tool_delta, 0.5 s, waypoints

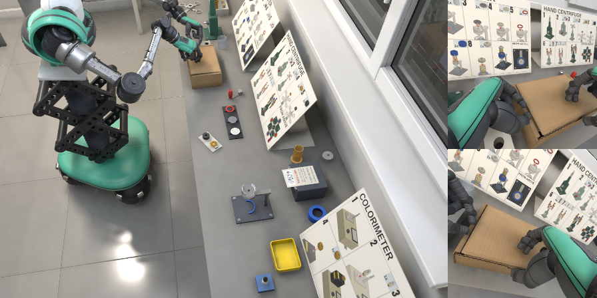R -163 1077 1381, 2 100 8, 100 -1 -6, 38, tips 16 21 125, 24 76 126, 6 72 125, -10 40 66, -22 39 60. L -146 1086 1506, 7 70 -71, -100 2 -8, 2, tips 16 -35 123, 16 -60 124, 6 -44 67, -10 -42 60, -21 -40 54. Base. Camera 1933, -1 78 62, 100 1 0

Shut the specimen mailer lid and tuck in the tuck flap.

R498496516509501501504t500498500i500500500m500503500r500500499l500500500 L496501504499500499506t499505501i499497501m500500504r500501503l500500503 B500500500
